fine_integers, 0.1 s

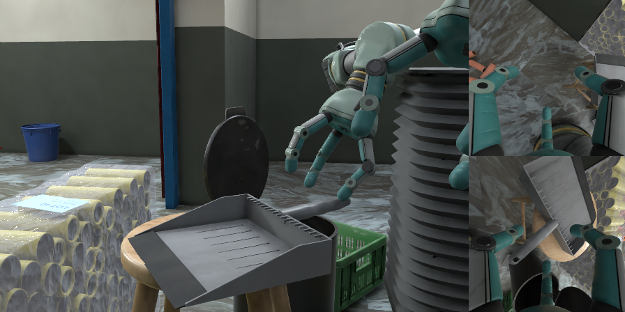R 441 203 546, 44 30 -84, 84 -47 27, 84, tips 0 -50 147, 43 25 147, -43 25 147. L 350 520 655, 39 36 -85, 89 -36 26, 99, tips 0 58 147, 50 -29 147, -50 -29 147. Camera 447 928 722, 17 -97 -19, -99 -17 0
44087,20291,54581,-25280,-16109,-8752,8392,0,-4998,14680,4335,2479,14677,-4338,2479,14677,35026,51976,65498,-23992,-17411,-8450,9945,0,5776,14680,5026,-2893,14670,-4961,-2893,14684

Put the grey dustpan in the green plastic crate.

44516,20620,52330,-25267,-16104,-8767,8440,0,-5035,14683,4366,2489,14678,-4369,2488,14679,35030,51981,65500,-23991,-17414,-8453,9996,0,5796,14679,5059,-2903,14669,-4989,-2918,14682
